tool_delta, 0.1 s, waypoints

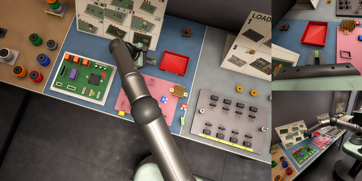R 90 1031 408, 73 68 -2, -3 1 -100, 13. Base. Camera 1048, 0 97 25, 100 0 0

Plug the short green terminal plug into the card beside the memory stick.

R511500490499500499487 B500501500
